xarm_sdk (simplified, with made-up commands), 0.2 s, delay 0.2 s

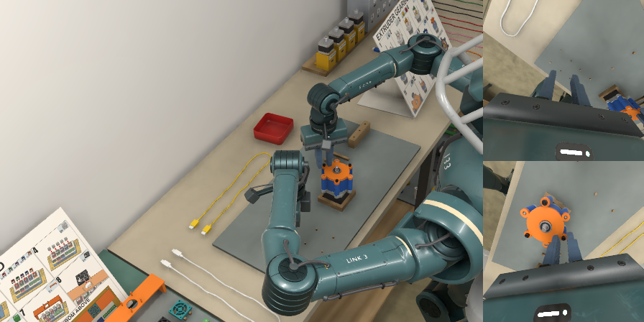R 460 22 128, 0 0 -100, 60 80 0, 15. L 376 266 144, 0 0 -100, 57 -82 0, 29. Base. Camera -209 940 1193, 54 -50 -68, -74 -66 -10
right.set_servo_cartesian([460.2, 22.0, 127.8, -180.0, -0.1, 143.3])
right.set_gripper_position(118)
left.set_servo_cartesian([376.1, 265.6, 144.2, 179.8, 0.1, 34.9])
left.set_gripper_position(225)
base.move(0.0, 0.0, 0.0)

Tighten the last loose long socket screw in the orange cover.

right.set_servo_cartesian([458.6, 20.4, 142.0, -180.0, -0.1, 152.9])
left.set_servo_cartesian([375.9, 265.4, 143.9, 179.8, 0.1, 34.9])
